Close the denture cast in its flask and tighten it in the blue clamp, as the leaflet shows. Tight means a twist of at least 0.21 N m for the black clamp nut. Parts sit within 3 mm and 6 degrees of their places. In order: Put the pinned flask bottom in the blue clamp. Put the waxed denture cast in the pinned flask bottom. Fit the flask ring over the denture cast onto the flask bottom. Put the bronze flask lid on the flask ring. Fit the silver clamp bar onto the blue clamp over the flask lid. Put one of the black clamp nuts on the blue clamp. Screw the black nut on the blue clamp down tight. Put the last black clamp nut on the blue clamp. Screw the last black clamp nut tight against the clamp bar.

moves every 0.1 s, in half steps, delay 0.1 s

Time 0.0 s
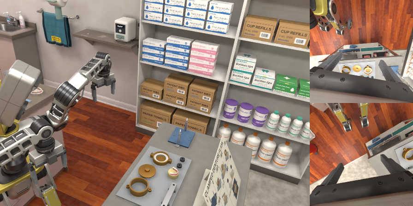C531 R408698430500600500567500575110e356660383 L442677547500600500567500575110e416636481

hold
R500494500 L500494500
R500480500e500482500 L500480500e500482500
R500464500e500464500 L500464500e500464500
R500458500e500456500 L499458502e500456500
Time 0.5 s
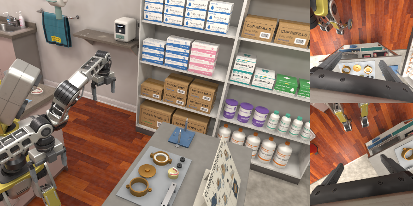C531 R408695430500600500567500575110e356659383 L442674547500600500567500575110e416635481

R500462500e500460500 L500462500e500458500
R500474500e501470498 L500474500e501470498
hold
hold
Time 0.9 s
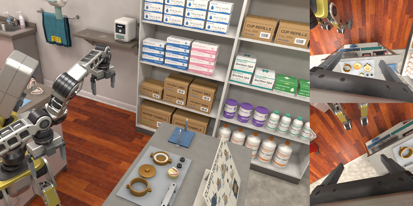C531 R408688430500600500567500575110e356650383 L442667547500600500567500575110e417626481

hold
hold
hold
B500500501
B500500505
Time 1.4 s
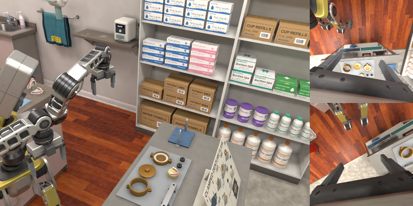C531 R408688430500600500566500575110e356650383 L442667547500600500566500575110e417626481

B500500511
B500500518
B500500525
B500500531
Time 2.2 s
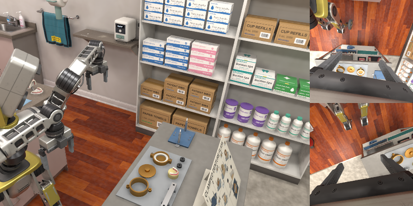C531 R416688441500600500554500584110e370650386 L431667562500600500554500584110e416626492

B500500560
B500500564
B500500568
L499500502 B500500572
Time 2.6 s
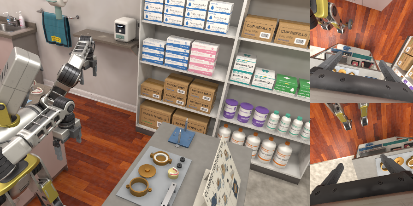C531 R423688458500600500535500594110e391650396 L412667580500600500535500594110e412626509

B500500576
B500500578
B500500580
B500500582
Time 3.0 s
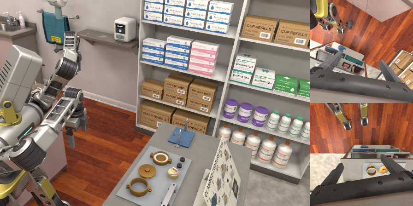C531 R426688478500600500512500599110e410650410 L387667594500600500512500599110e403626525

B500500584
B500500585
B500500585
B500500585
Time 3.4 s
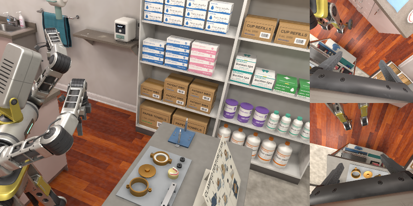C531 R424688497500600500490500599110e422650424 L360667601500600500489500599110e394626536

B500500584
B500500582
B500500580
B500500578
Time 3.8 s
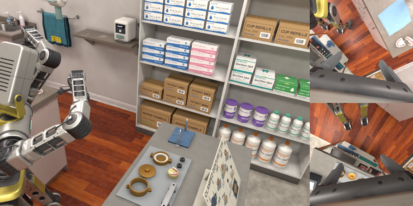C531 R417688520500600500462500593110e436650453 L326667602500600500462500593110e374626550

B500500575
B500500572
B500500568
B500500564
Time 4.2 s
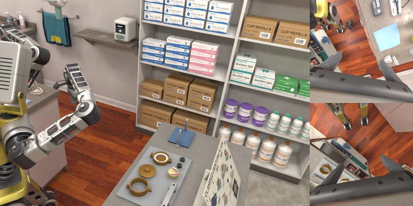C531 R407688536500600500443500582110e440650474 L300667596500600500443500582110e359626556

B500500559
B500500554
B500500548
L502500501 B500500542
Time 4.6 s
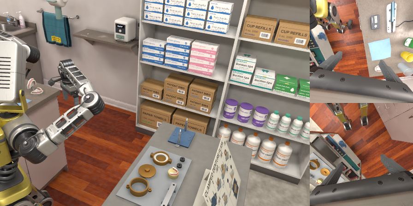C531 R397688546500600500430500571110e440650491 L282667588500600500430500571110e346626558

B500500537
B500500531
B500500524
R503500499 B500500517
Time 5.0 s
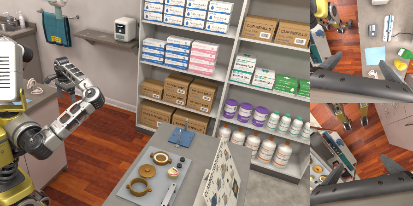C531 R391688551500600500424500565110e439650499 L273667582500600500424500565110e340626558

L503500499 B500500511
hold
B504500500
B510500499
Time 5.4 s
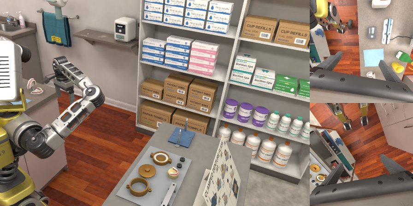C531 R389688552500600500422500563110e439650503 L271667580500600500422500563110e338626558

B517500500
B524500500
B531500500
B537500500
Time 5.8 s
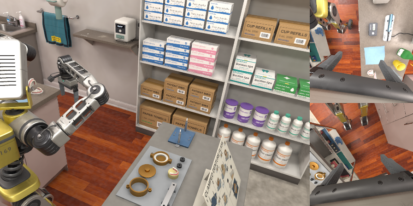C531 R394688558500600500422500563110e443650507 L276667587500600500422500563110e342626563

B543500500
B549500500
B554500500
B558500500
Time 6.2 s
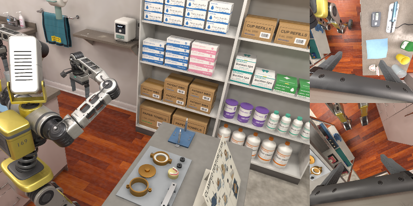C531 R407688574500600500422500563110e454650522 L288667602500600500422500563110e353626577

B562500500
B565500499
B568500499
B570500500
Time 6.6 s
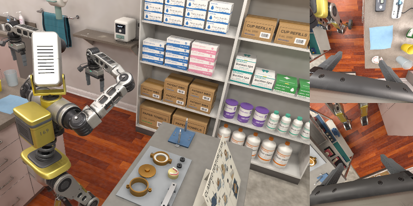C531 R424688595500600500422500563110e471650542 L306667623500600500422500563110e370626598

B572500500
B573500500
B572500500
B571500499
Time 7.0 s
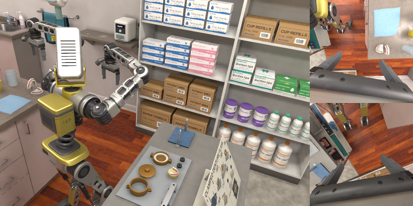C531 R447688623500600500422500563110e496650573 L328667651500600500422500563110e395626628

B570500499
L500500500 B568500500
B565500500
B562500500
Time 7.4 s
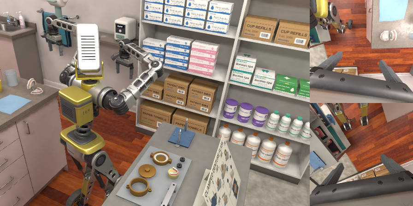C531 R465689646500600500422500563110e515650595 L347667674500600500422500563110e414626651

B558500500
B553500500
B548500499
B542500499
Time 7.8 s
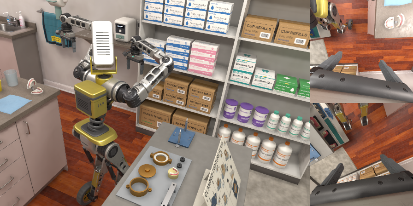C531 R479689662500600500422500563110e526650610 L360667691500600500422500563110e426626666

B536500500
B530500500
B523500500
B516500500
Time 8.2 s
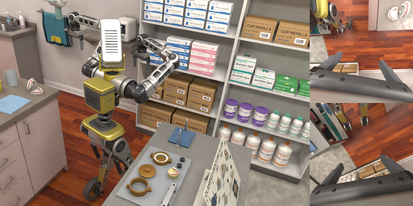C531 R488689674500600500423500563110e537650622 L370667703500600500423500563110e436626678

B509500500
B503500499
B500500494
B499500485
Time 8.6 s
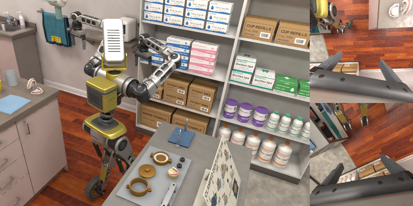C531 R491688676500600500423500563110e540650626 L372667705500600500423500563110e439626682

B500500475
R503500499 B501500467
L502500501 B501500459
L502500501 B500500451
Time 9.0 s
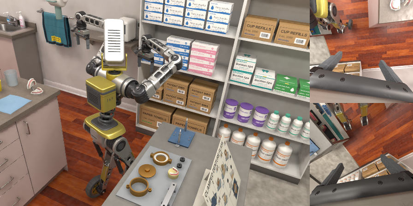C531 R496688672500600500428500570110e541650619 L380667710500600500428500569110e444626682

B500500444
B500500438
L502500501 B500500433
B500500428
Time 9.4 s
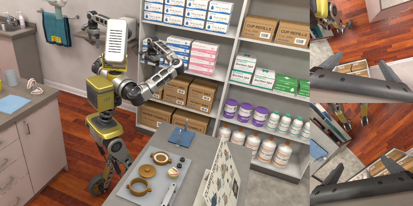C531 R508688659500600500444500583110e541650597 L403667721500600500444500583110e461626680

R499500497 B500500424
B500500421
B500500419
B500500418
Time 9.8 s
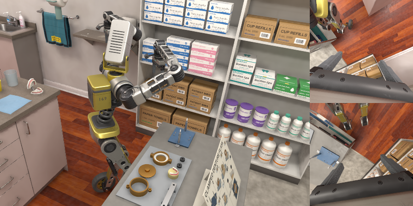C531 R518688644500600500462500592110e538650580 L427667726500600500462500592110e473627675

B500500418
B500500420
B500500422
L500500500 B500500425
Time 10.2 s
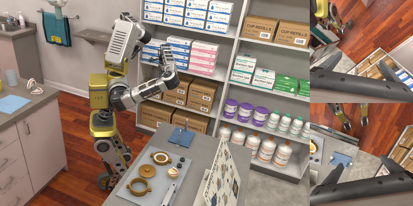C531 R525688622500600500488500599110e526650551 L461667725500600500488500599110e493627662

B500500428
B500500433
B500500439
B500500446
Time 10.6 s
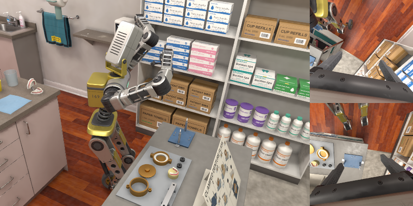C531 R527688604500600500509500600110e513650535 L485667719500600500509500600110e503627650

B500500453
R502500501 B500500461
L497500501 B500500469
B500500478
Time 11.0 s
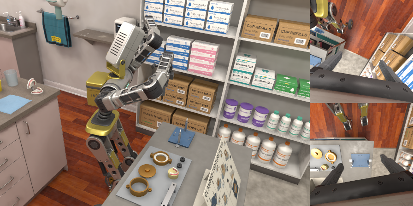C531 R526688594500600500521500598110e504650527 L498667713500600500521500598110e508627643

R499500502 B500500487
L499500502
hold
hold
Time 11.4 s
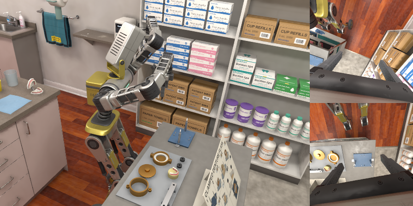C531 R526688592500600500523500597110e502650526 L500667711500600500523500597110e509626641

hold
R500502496500502500500
R499514478500510500500
R500528458500520500500
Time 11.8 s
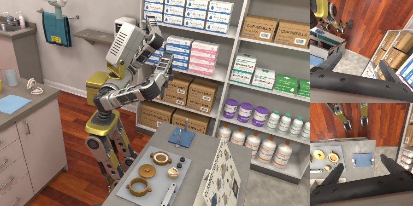C531 R525690590500600500526500596110e502651524 L500667712500600500523500597110e509626641

R500538439500528500500
R499544429500534500500
R498546426500536500500
R498546426500534500500
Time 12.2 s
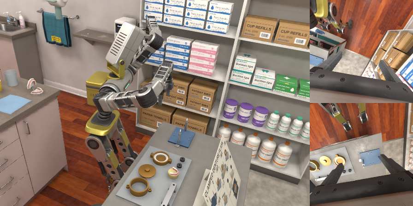C531 R525697578500600500545500589110e499654514 L500667711500600500523500597110e509626641

R500546427500534500500
R500548427500536500500e462522444
R498550426499536502500
R498548426500534500500
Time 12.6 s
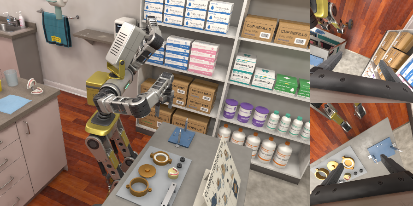C531 R525709560500600500570500572110e489662498 L500667711500600500523500597110e509626641

R498552426500534500500
R498554426500536500500
R500556427500536500500
R500560427500534500500
